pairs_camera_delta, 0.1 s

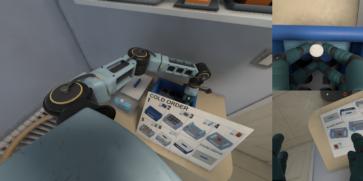R 395 184 156, 0 60 80, -70 -57 43, 112, tips 19 -66 131, 19 66 131, -19 66 131, -19 -66 131. L 331 54 599, 12 64 76, -47 71 -52, 16, tips 19 14 130, 19 -18 131, -19 -6 127, -19 5 127. Base. Head 46 53. Camera 624, 0 -60 -80

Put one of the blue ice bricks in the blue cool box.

R: position x=+0 y=+0 z=+0 rotation rx=+0.0 ry=+0.0 rz=+0.0 | L: position x=+0 y=+0 z=+0 grip=+2 thumb thumb_x=+0 thumb_y=+2 thumb_z=+0 index index_x=+0 index_y=-2 index_z=+0 middle middle_x=+0 middle_y=-2 middle_z=+0 ring ring_x=+0 ring_y=+2 ring_z=+0 | base forward=+0 left=+0 turn_left=+0.0 | head pan=-0.1 tilt=+0.0
